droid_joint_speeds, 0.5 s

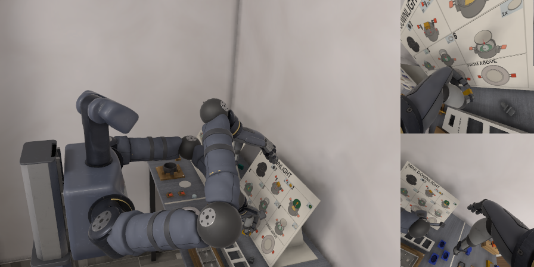R joints 125 43 -76 110 -94 97 -117, 476 -146 449, 15 1 -99, 99 6 15, 96, tips 15 -12 123, 21 106 124, 4 106 125, -13 107 122, -28 104 102. L joints 85 8 -98 87 52 -96 114, 570 -2 60, 0 0 -100, -83 -56 0, 6, tips 15 -32 124, 15 -61 125, 7 -45 64, -10 -42 58, -22 -41 52. Torso joints 615. Base. Camera 31 -1053 1006, 27 86 -43, 96 -28 4

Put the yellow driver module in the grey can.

[0.00, 0.00, 0.00, -0.01, 0.00, 0.00, -0.01, 0.00, 0.000, 0.000, 0.000, 0.000, 0.000, 0.000, 0.000, 0.000, 0.000, 0.000, 0.000, 0.000, 0.000, 0.000, 0.000, 0.11, 0.70, -0.03, 0.75, -0.06, 0.13, -0.09, 1.00, 0.000, 0.000, 0.000, 0.000, 0.000, 0.000, 0.000, 0.000, 0.000, 0.000, 0.000, 0.000, 0.000, 0.000, 0.000, -0.003, 0.000, 0.000, 0.000]
